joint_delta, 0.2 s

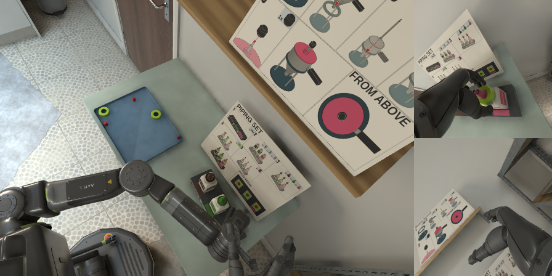R joints 69 -1 -2 121 11 -80 84, 531 -123 553, 63 77 11, 73 -63 26, 96, tips 15 -12 123, 21 106 124, 4 106 125, -13 107 122, -28 104 102. L joints 101 -8 -93 58 59 -88 88, 603 -89 149, 0 0 -100, -93 -36 0, 53, tips 15 -13 124, 24 -81 126, 7 -81 126, -10 -41 66, -21 -39 59. Torso joints 238. Base. Camera 359 -83 1067, 30 34 -89, 88 -45 13

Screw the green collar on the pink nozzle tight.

R500500501500501500500500 L500499500499501500499491t500495500i500505500m500505500r500500499l500500500 B500500500
